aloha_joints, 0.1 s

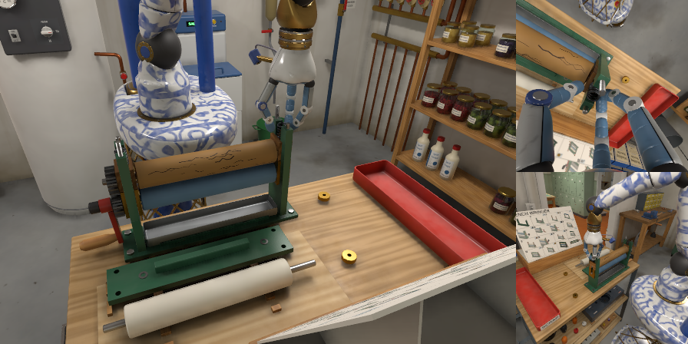R joints -43 15 -18 109 5 57 -66, 423 189 225, 0 -1 -100, 1 100 -1, 19, tips 0 -39 147, 6 3 148, -7 3 148. Torso joints 584. Base. Camera 987 -124 519, -77 34 -54, 39 92 2
[-0.747, 0.259, -0.308, 1.898, 0.087, 1.000, -1.159, 0.14, 0.000, -0.039, 0.147, 0.006, 0.003, 0.148, -0.007, 0.003, 0.148, 0.584, 0.000, 0.000, 0.000]

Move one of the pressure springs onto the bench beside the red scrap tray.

[-0.743, 0.261, -0.308, 1.907, 0.089, 0.988, -1.165, 0.02, 0.000, -0.034, 0.147, 0.003, 0.002, 0.147, -0.004, 0.002, 0.147, 0.585, 0.000, 0.000, 0.000]
